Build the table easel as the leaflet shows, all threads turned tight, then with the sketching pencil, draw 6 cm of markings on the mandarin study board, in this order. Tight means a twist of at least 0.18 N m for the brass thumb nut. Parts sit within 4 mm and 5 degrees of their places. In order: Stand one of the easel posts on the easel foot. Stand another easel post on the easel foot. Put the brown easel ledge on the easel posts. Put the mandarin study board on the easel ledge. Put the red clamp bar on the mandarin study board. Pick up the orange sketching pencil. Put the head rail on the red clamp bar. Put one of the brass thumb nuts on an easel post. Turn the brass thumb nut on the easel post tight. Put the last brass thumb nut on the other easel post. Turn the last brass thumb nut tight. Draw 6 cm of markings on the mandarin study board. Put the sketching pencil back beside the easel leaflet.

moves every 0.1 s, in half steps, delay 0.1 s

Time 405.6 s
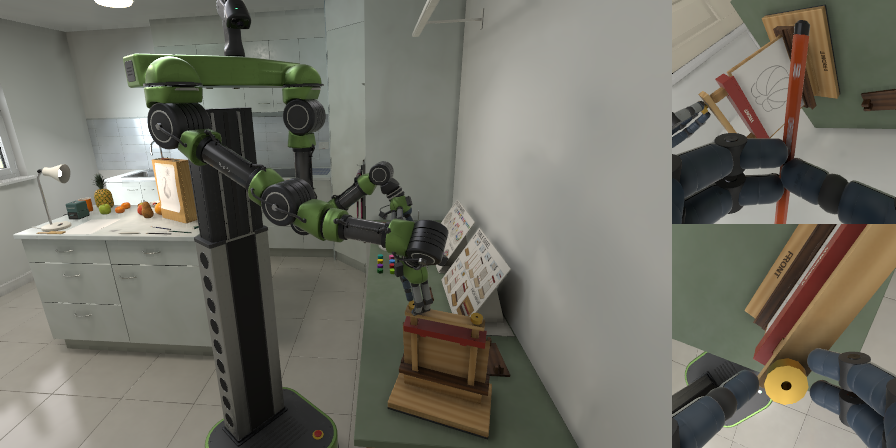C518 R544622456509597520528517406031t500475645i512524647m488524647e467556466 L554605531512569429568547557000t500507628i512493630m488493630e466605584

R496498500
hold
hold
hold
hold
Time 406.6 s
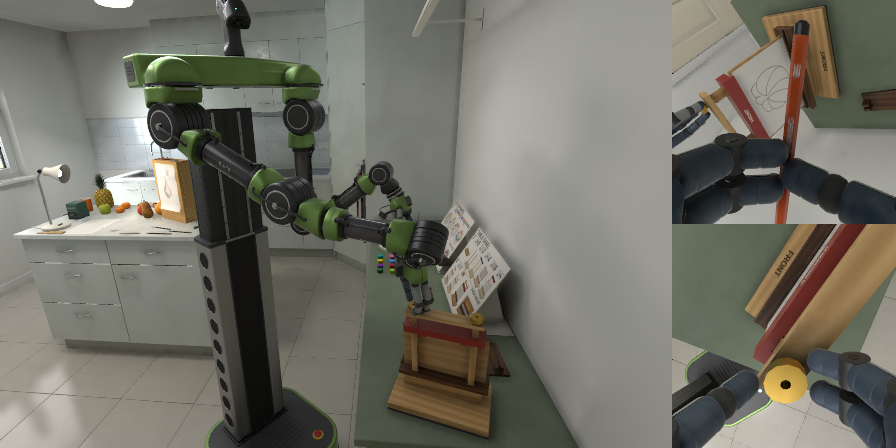C518 R544622455509597520528517406030t500476645i512523647m488523647e467555466 L554605531512569429568547557000t500507628i512493630m488493630e466605584

R494500502500506500500t500501500i500499500m500499500
R496500502500512502500t500509497i500493498m500493498
R496500502502522504500t500517493i500487495m500486495
R498498502505552510500t500519492i500485494m500485494
R498498502509588519500m500485495
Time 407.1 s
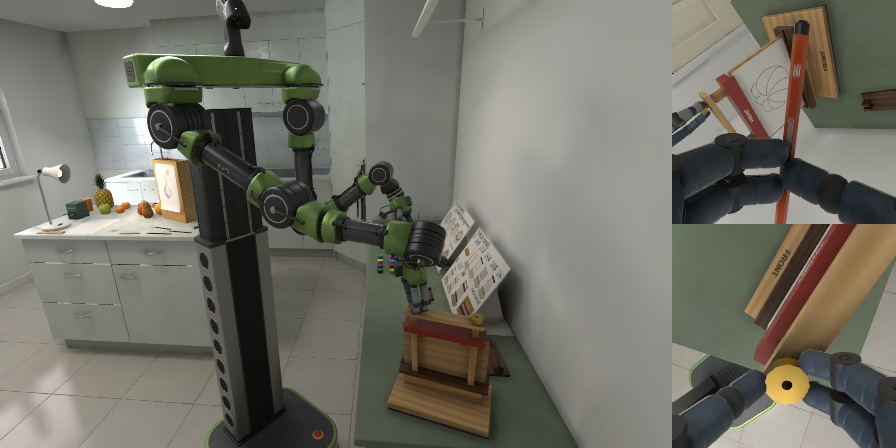C518 R544623456509598520519518403018t500482644i512518646m488517646e465560467 L554605531512569429568547557000t500507628i512493630m488493630e466605584

R496496500511614523500i500486495m500486495
R496496502513624525500t500518493i500485495m500485495
R496496502513628525500t500520491i500484494m500483493
R496496502513630525500t500522490i500482493m500482492
R496496502513630525500t500521491m500483493
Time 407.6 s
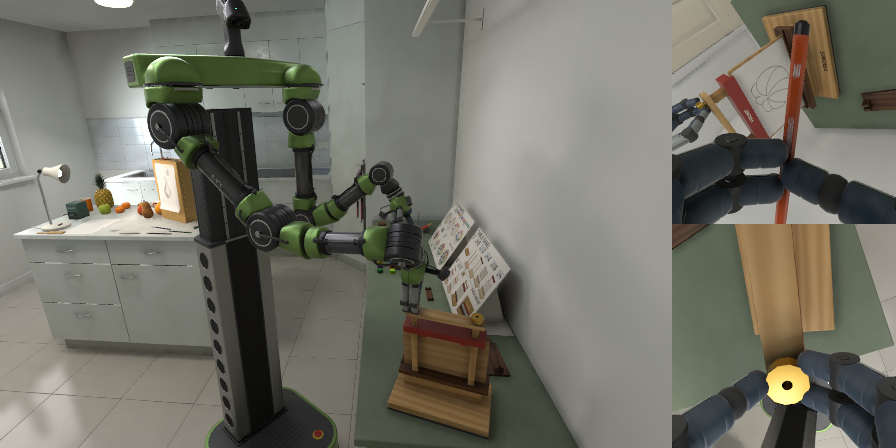C518 R544623455508598519441520422017t500483644i512517646m488516646e451578472 L554605531512569429568547557000t500507628i512493630m488493630e466605584

R498496502513630525500t500520491i500483494
R498496502513630525500i500484494
R498496500511622523500
R498494500507588514500
Rt500519492m500484494
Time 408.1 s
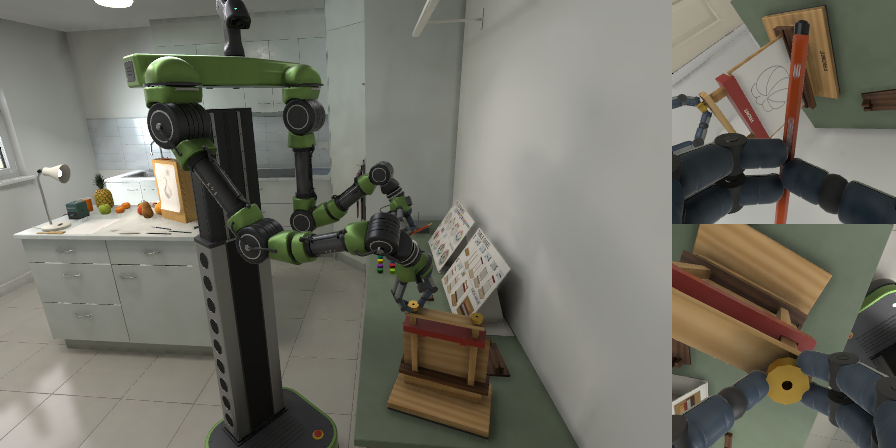C518 R544623455508598521401509493017t500483644i512517646m488516646e445586479 L554605531512569429568547557000t500507628i512493630m488493630e466605584

R498496500500520502500
hold
hold
Rt500518492i500485494m500485494
hold
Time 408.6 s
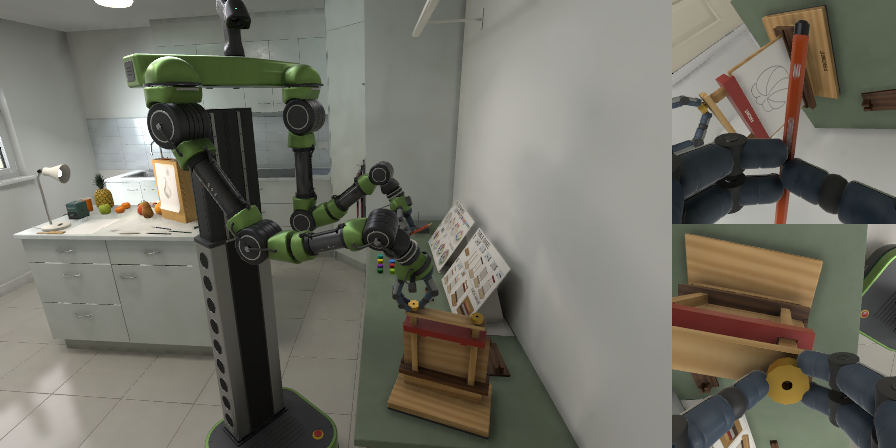C518 R544623455509597520401506515017t500483644i512517646m488516646e444587481 L554605531512569429568547557000t500507628i512493630m488493630e466605584

hold
R496496502500496500500t500512496i500490497m500490497
R496494500498492498500t500503499i500498499m500498499
R496492500498488496500t500499500i500501500m500501500
R496492498498478494500t500498500i500502500m500502500
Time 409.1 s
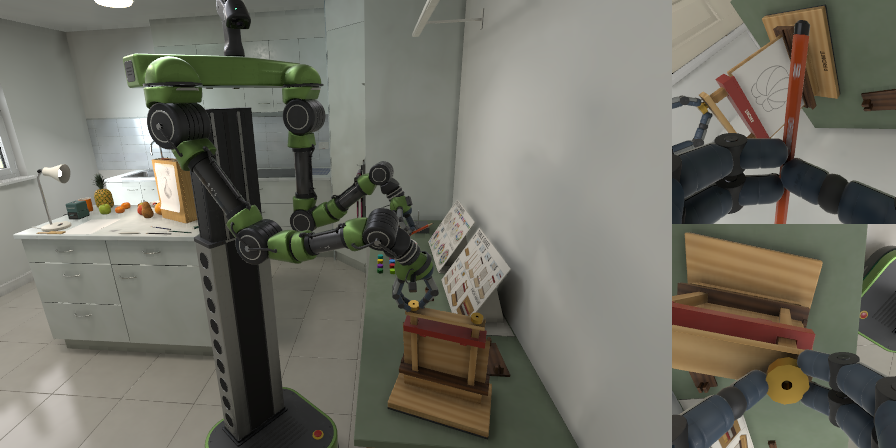C518 R544622455509598520401506513018t500482645i512517646m488517646e444587481 L554605531512569429568547557000t500507628i512493630m488493630e466605584

R496492500495446490500t500497500i500503500m500503500
R496494500491412483500t500497500i500503500m500504500
R496496500489386477500
R498498500489376473500i500502500m500504500
R498498502492372471500t500498500i500502500
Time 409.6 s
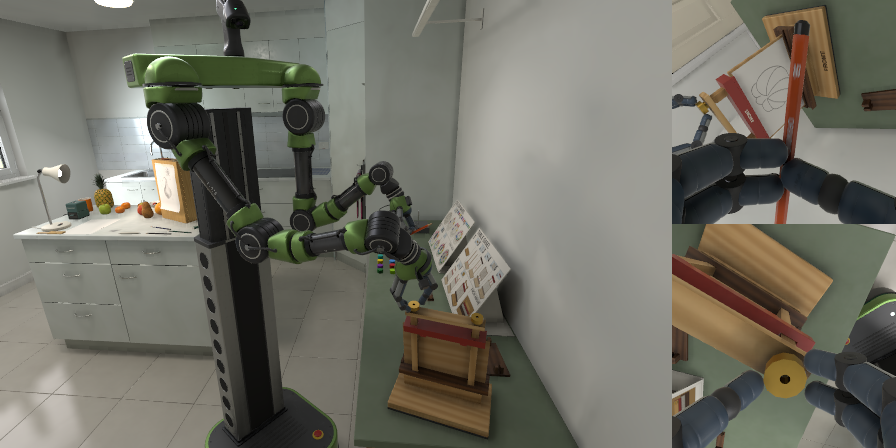C518 R544622455508598519409515462027t500478645i512522646m488521647e448582475 L554605531512569429568547557000t500507628i512493630m488493630e466605584

R498498502492370471500
R498496502490370471500
R498496502489370473500t500499501
R496498502489370473500
R496500504491378475500
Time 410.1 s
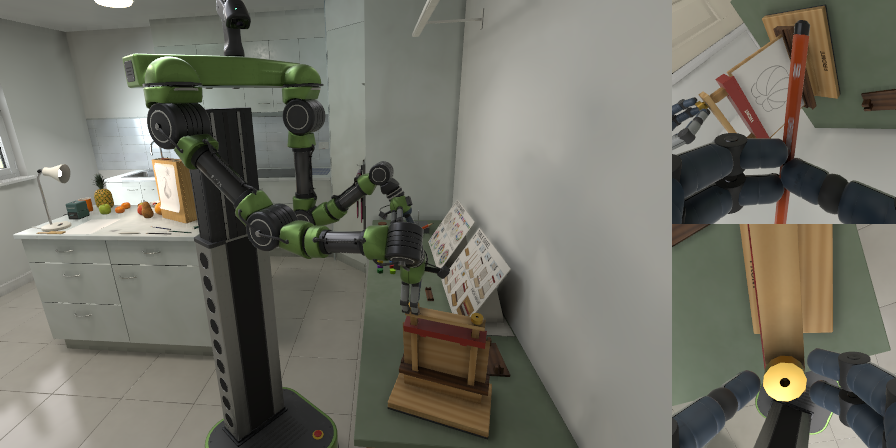C518 R544622455509598519470521407030t500476645i512523647m488524647e457571469 L554605530512569429568547557000t500507628i512493630m488493630e466605584

R496498506495412482500
hold
R494496502498482496500
hold
hold
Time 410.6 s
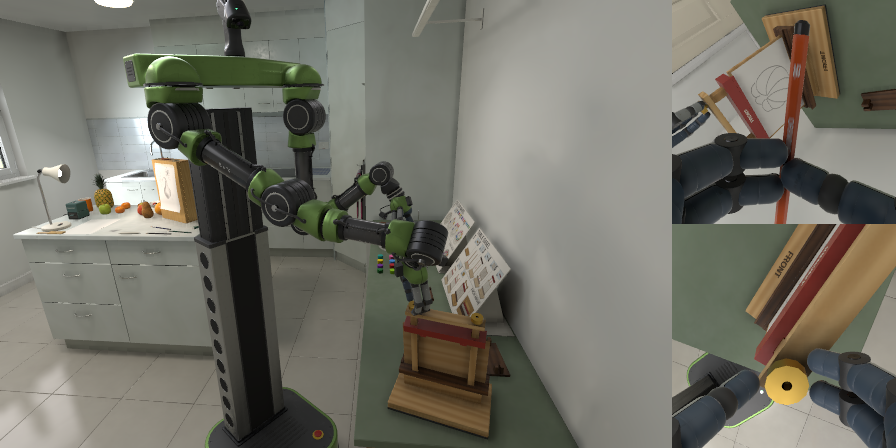C518 R544622456510597520528517406031t500475646i512523647m488524647e467556466 L554605531512569429568547557000t500507628i512493630m488493630e466605584

hold
R496498502
hold
hold
R496500502t500505500i500496500m500496500
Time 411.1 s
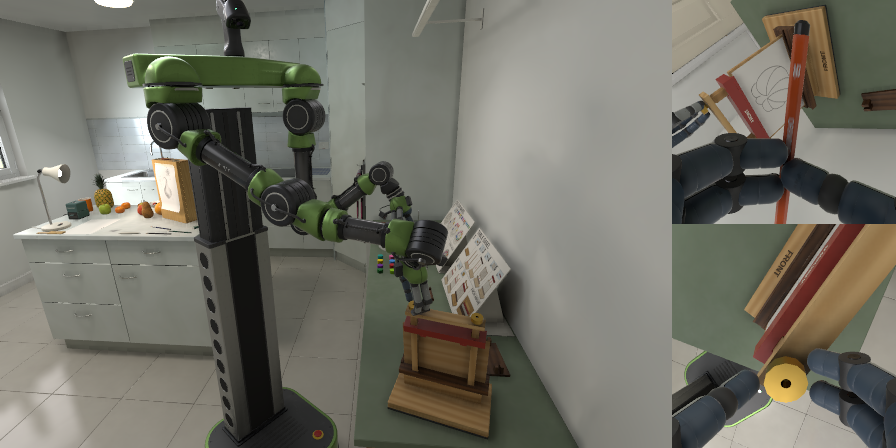C518 R544622456510598520528517406031t500475646i512523647m488524647e467556466 L554605531512569429568547557000t500507628i512493630m488493630e466605584

R496502502500502500500t500506500i500495500m500495500
R496500502500504502500m500495500
R496500502502506502500t500504500i500495500m500495500
R496498502502510502500t500508497i500495498m500494498
R496498502502520504500t500517492i500488495m500487495
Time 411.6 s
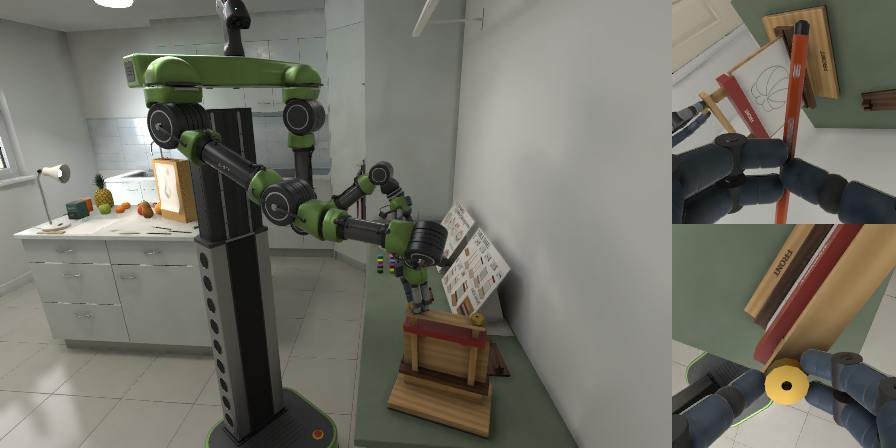C518 R544622456509598520527517405021t500480646i512519647m488520647e467556466 L554605531512569429568547557000t500507628i512493630m488493630e466605584

R496500502503554510500t500522489i500486494m500483493
R496498502507588518500t500516493i500490496m500486495
R494498500511614523500t500512496i500492498m500488496
R494496502513626525500t500515494i500489496m500485495
R496496502513630525500t500518493i500487496m500483494
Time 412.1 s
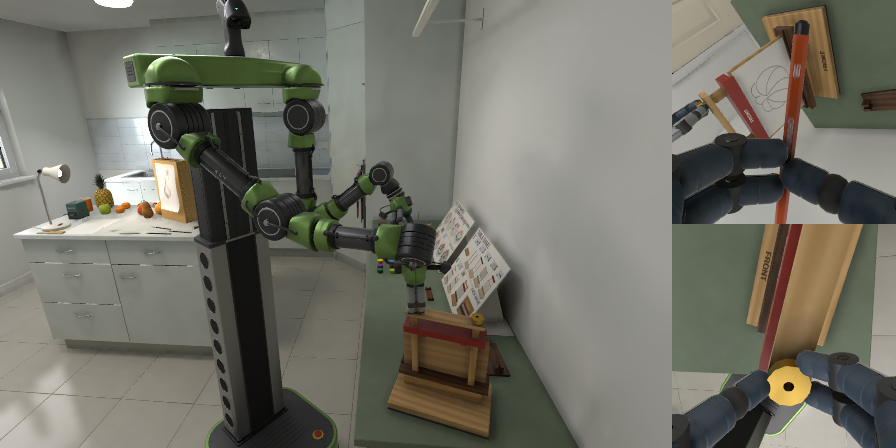C518 R544623456508598519475520405017t500483644i512516646m488519646e457572470 L554605531512569429568547557000t500507628i512493630m488493630e466605584

R496496502513630525500t500520491i500486495m500482493
R498496502513630523500t500519491
R498496502513630523500t500518492i500487495m500483494
R498496502513630523500m500484494
R498496500511624523500
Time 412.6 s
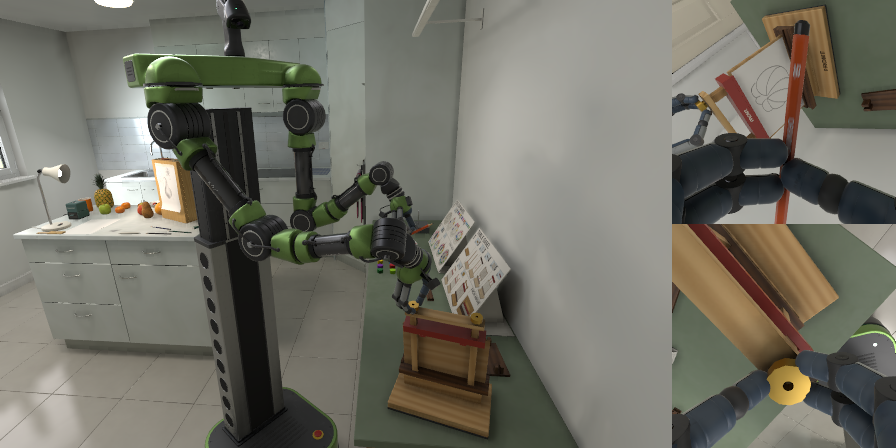C518 R544623455508598520407514466016t500484644i512516646m488518646e446585478 L554606531512569429568547557000t500507628i512493630m488493630e466605584

R498496500507590514500t500517493i500488495m500485494
Rt500516493
Ri500489496
Rt500511496i500493497m500489496
R498496500i500493498
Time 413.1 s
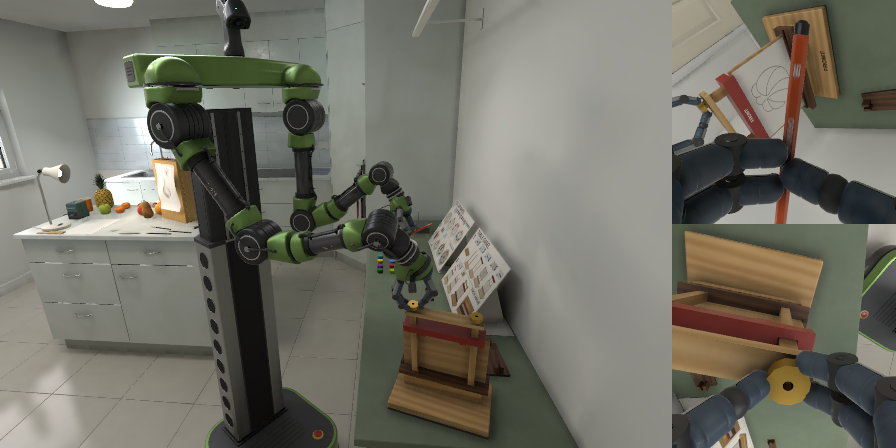C518 R544623456509597520401506514016t500483644i512516646m488518646e444587481 L554605531512569429568547557000t500507628i512493630m488493630e466605584

hold
hold
R498496500500498500500t500507498i500495499m500493498
R498494500498494500500t500501500i500499500m500499500
R498492500498488498500t500499500i500501500m500501500
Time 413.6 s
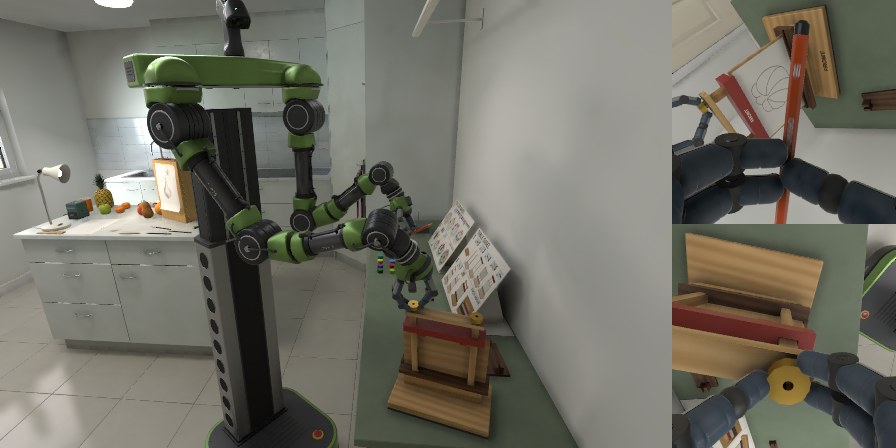C518 R544623456509598520401506514017t500483645i512516646m488519646e444587481 L554605531512569429568547557000t500507628i512493630m488493630e466605584

R496492498498478496500t500498500i500503500m500502500
R494492498495446488500t500497499i500504499m500503499
R494494500493412482500t500497499m500504499
R496496502489386475500t500497500i500503500m500503500
R498498500489376473500t500498500i500502500m500501500
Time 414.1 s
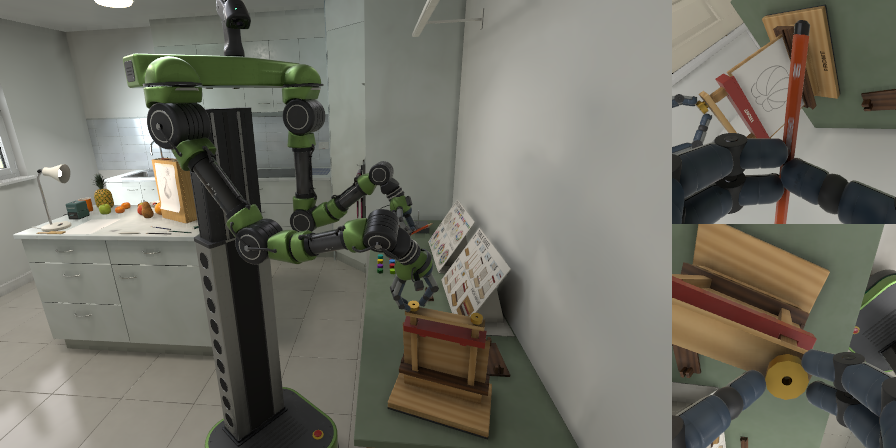C518 R544622455508598520401511487025t500479645i512520646m488522646e445586479 L554605531512569429568547557000t500507628i512493630m488493630e466605584

R498498502489372473500t500498500
R498498500489370473500t500498500i500501500
R498496502490370471500i500502501m500500501
R498496502492370471500t500499501
R496498502491370473500t500499501
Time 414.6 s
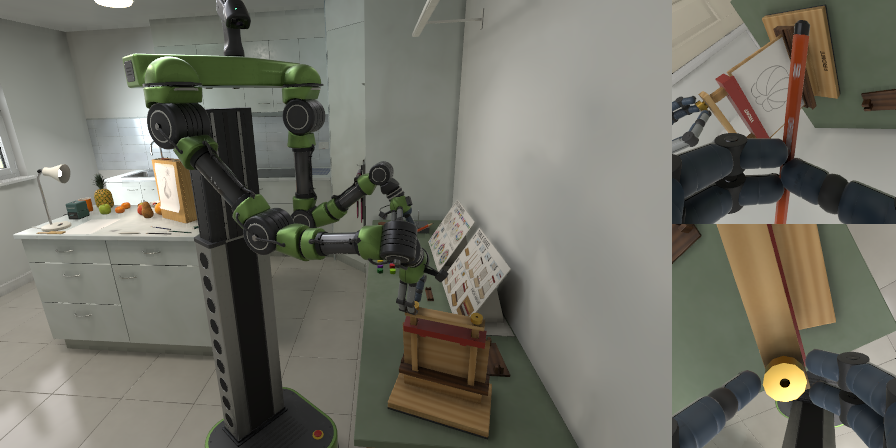C518 R544622455509598519453520414029t500476645i512522646m488523646e454575471 L554605530512569429568547557000t500507628i512493630m488493630e466605584

R496500504491378475500
R496498506493412482500
R494496506497452490500
hold
hold
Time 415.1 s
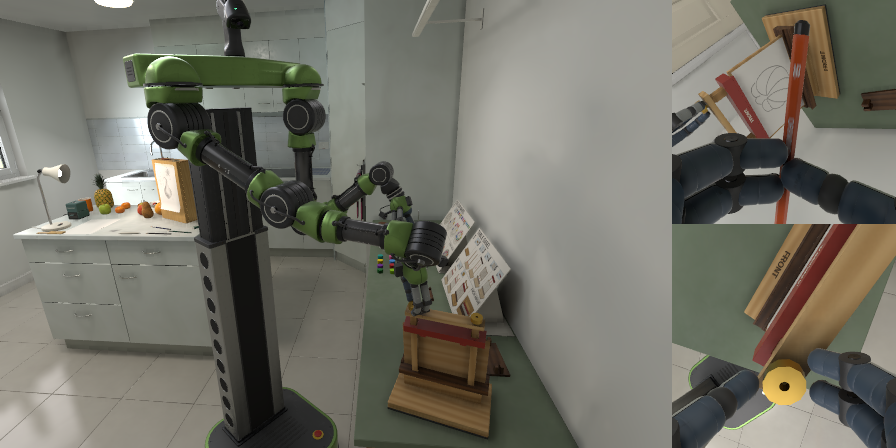C518 R544622456510597520526517405031t500475646i512524647m488524647e466557466 L554606531512569429568547557000t500507628i512493630m488493630e466605584

hold
hold
R496498500500500500500
hold
hold
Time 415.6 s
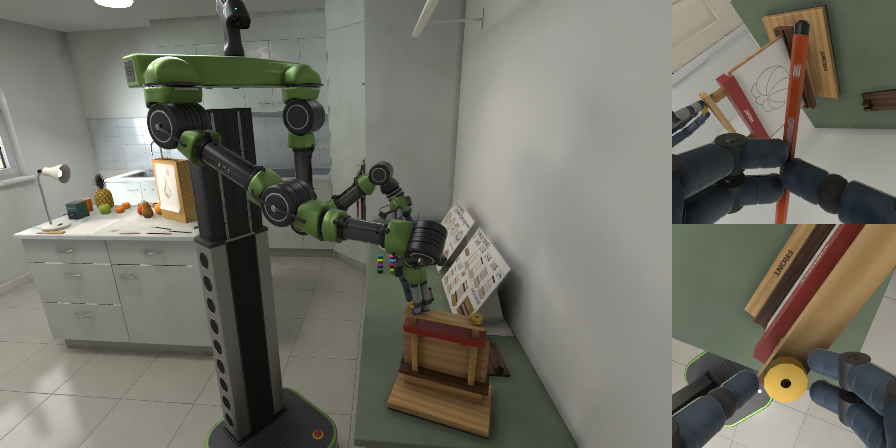C518 R544622456509598520528517406031t500475646i512524647m488524647e467556466 L554605531512569429568547557000t500507628i512493630m488493630e466605584

R496500502t500505500i500495500m500494500
R496500502500502500500
R496500502500504500500t500505500i500495500m500494500
R496500502500506502500t500501500i500499500m500498500
R496500502502512502500t500508497i500495498m500494497
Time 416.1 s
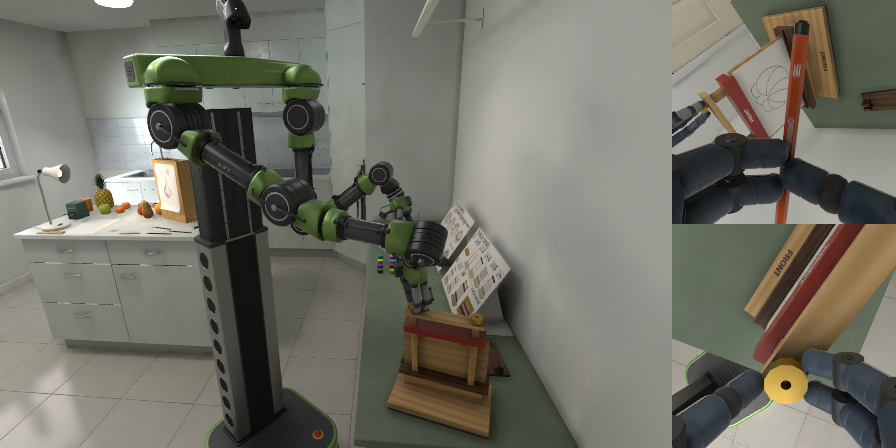C518 R544622456509598520527517405022t500479646i512519647m488519647e467556466 L554605531512569429568547557000t500507628i512493630m488493630e466605584

R498500502502522504500t500515494i500490496m500488495
R498500502505554510500t500510496i500494498m500492497
R498498500507588518500t500511496i500493498m500491497
R496498500511614523500t500515494i500489496m500487495
R496496502513624525500t500518492i500487495m500485494
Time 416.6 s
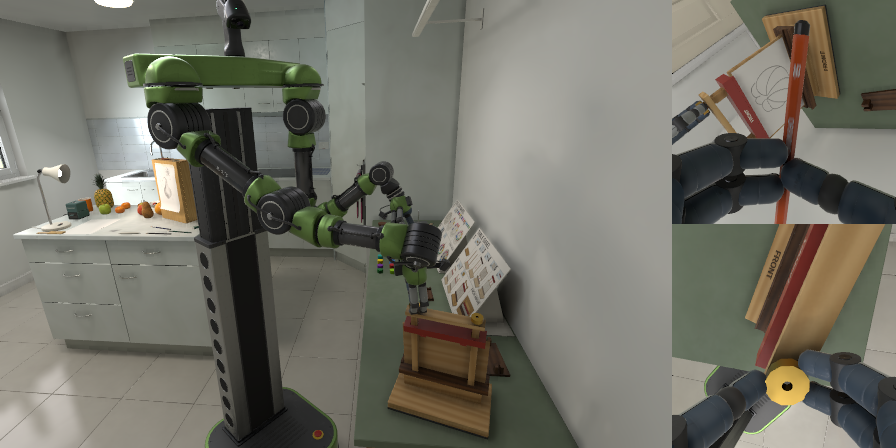C518 R544623455509598519501519402019t500482645i512518646m488518646e463563467 L554606531512569429568547557000t500507628i512493630m488493630e466605584

R496496502513628525500t500520491i500485494m500483493
R498496502513630525500t500522489i500483493m500481492
R498496502513630523500t500524488i500481492m500479491
R498496502513630523500t500525488i500480492m500478491
R498494502513630523500
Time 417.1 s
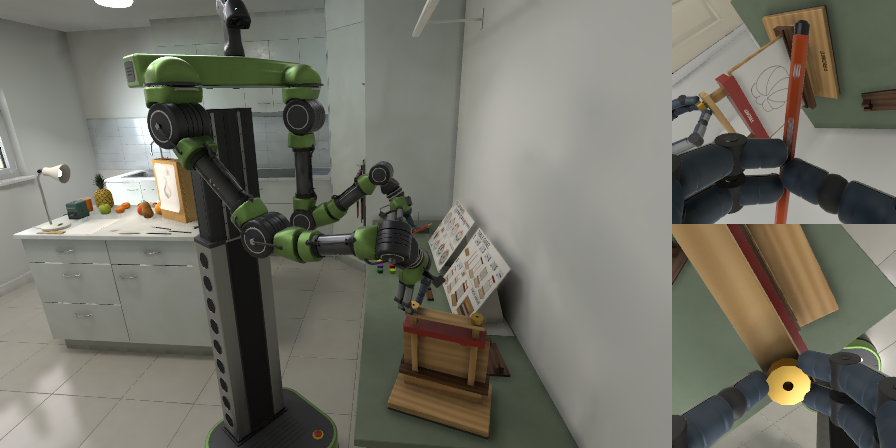C518 R544623455507598519421518442017t500483644i512517645m488517646e449580474 L554605531512569429568547557000t500507628i512493630m488493630e466605584

R500494500511624523500
R500494500507590514500
hold
hold
hold
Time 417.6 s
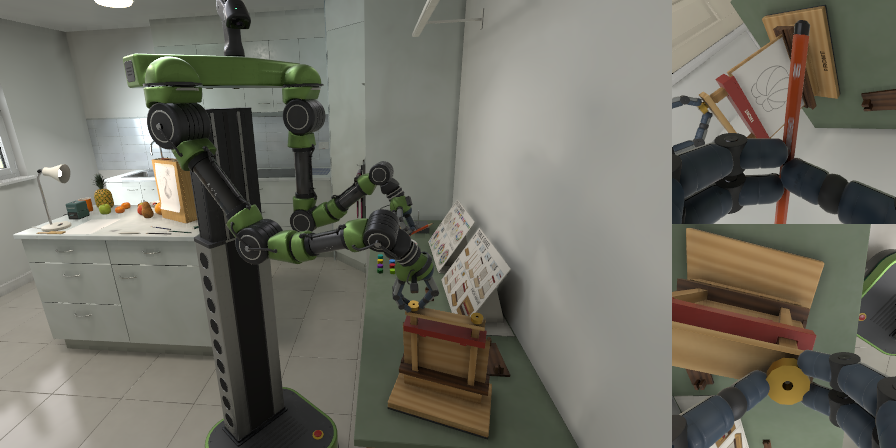C518 R544623455509597521401506512017t500483644i512517645m488516646e444587481 L554605531512569429568547557000t500507628i512493630m488493630e466605584

hold
Rt500523489m500479491
hold
hold
R498494500
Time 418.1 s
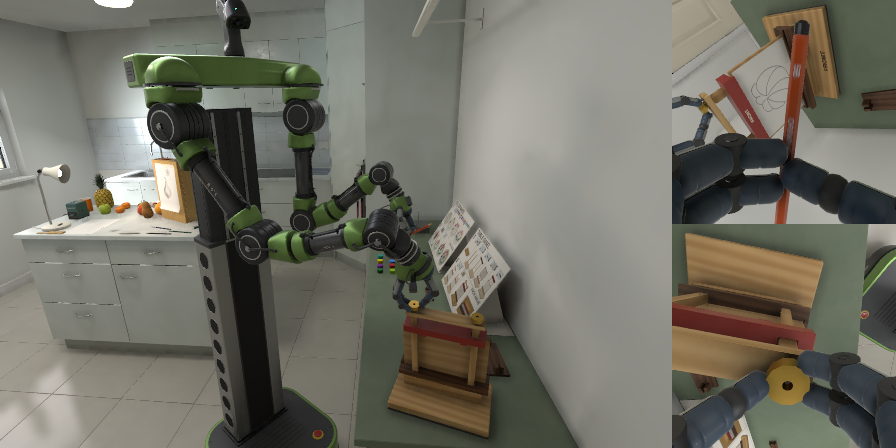C518 R545623455509598520401506514017t500483644i512517645m488516646e444587481 L554605531512569429568547557000t500507628i512493630m488493630e466605584

hold
hold
hold
R496494500500498500500t500514494i500488495m500487495
R496494500498494498500t500502499i500498499m500498499
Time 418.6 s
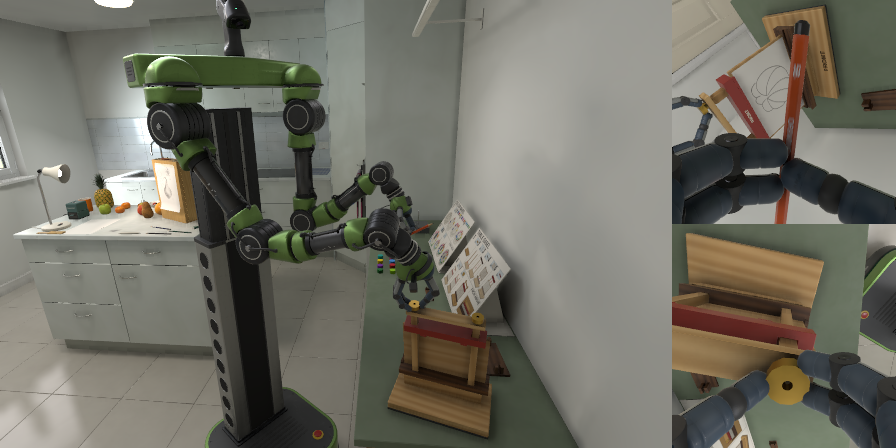C518 R545623455509598520401506514017t500483644i512517645m488516646e444587481 L554605531512569429568547557000t500507628i512493630m488493630e466605584

R494492500498488496500t500499500i500501500m500501500
R494490500498478494500t500498500i500502500m500503500
R494492500495446490500t500497500i500503500m500504500
R494496500493412484500
R496498500489386477500
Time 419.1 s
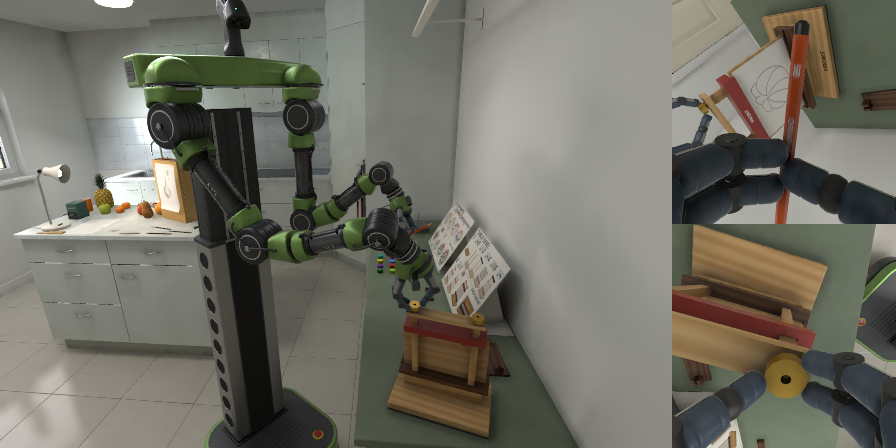C518 R544621455509598520400509501023t500480644i512520646m488519646e445586480 L554605531512569429568547557000t500507628i512493630m488493630e466605584

R498498500489376473500i500501500m500503500
R498498502490372471500i500501500
R498498500492370471500
R498496502492370471500t500498501i500502501
R498496502489370473500m500501500
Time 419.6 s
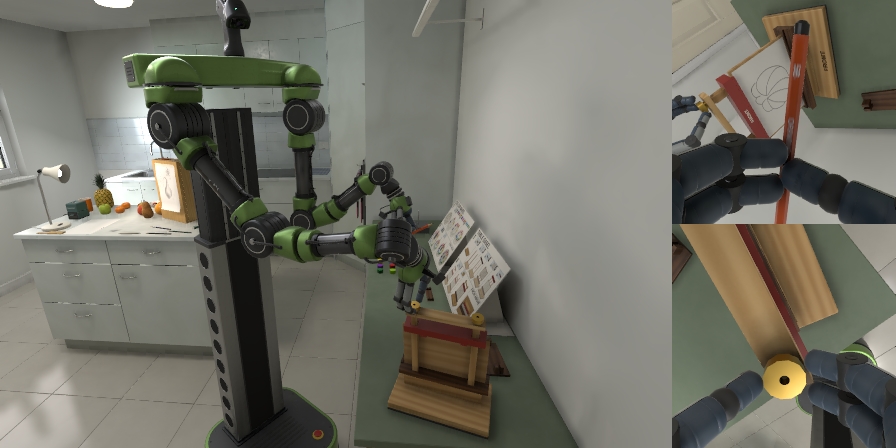C518 R544622455509598519445521419027t500478644i512522646m488523646e455574470 L554605530512569429568547557000t500507628i512493630m488493630e466605584

R496498504489372473500t500498501
R496500504489378475500i500501500
R496498504495412482500t500499500
R496496504499450490500
hold
